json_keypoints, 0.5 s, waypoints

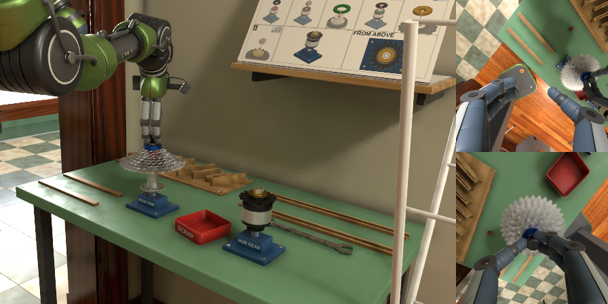R 524 143 171, 0 0 -100, -61 -79 0, 12, tips 0 -16 145, 12 12 147, -12 15 147. L 372 254 285, 0 1 -100, 83 -56 0, 50, tips 0 34 145, 12 -33 147, -12 -33 146. Base. Camera 50 -757 435, 58 76 -28, 80 -60 5
{"right": {"points": [524.8, 143.3, 290.9, 534.2, 155.6, 170.8, 514.4, 130.3, 170.9], "thumb": [0.0, -15.5, 145.1], "index": [11.5, 11.8, 146.6], "middle": [-11.5, 15.4, 146.6]}, "left": {"points": [372.4, 253.0, 405.2, 401.7, 234.1, 285.1, 343.3, 273.1, 285.3], "thumb": [0.0, 34.1, 145.4], "index": [11.5, -33.3, 146.7], "middle": [-11.5, -33.1, 146.5]}, "base": [0.0, 0.0, 0.000]}

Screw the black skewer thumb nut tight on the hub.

{"right": {"points": [521.1, 145.8, 291.4, 514.9, 164.1, 171.2, 528.2, 125.8, 171.6], "thumb": [0.0, -19.5, 145.2], "index": [11.5, 16.7, 146.8], "middle": [-11.5, 18.8, 146.6]}, "left": {"points": [372.3, 253.3, 405.1, 402.0, 234.2, 285.1, 342.9, 273.7, 285.2], "thumb": [0.0, 34.4, 145.4], "index": [11.5, -34.1, 146.7], "middle": [-11.5, -33.8, 146.4]}, "base": [0.1, 0.1, 0.000]}
